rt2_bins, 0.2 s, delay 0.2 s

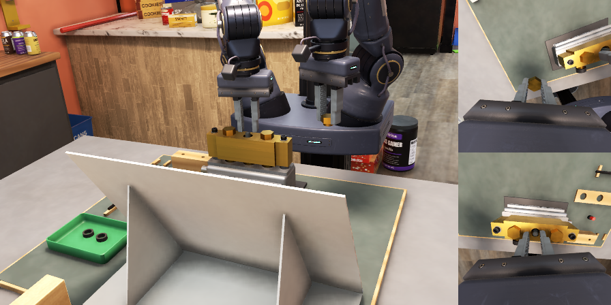R 502 9 176, 0 0 -100, 19 -98 0, 22. L 500 188 215, 0 0 -100, -41 -91 0, 25. Base. Camera 1363 422 542, -80 -43 -41, -44 89 -8

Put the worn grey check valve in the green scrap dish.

0 128 128 128 128 128 128 204 128 128 128 128 128 128 255 128 128 128
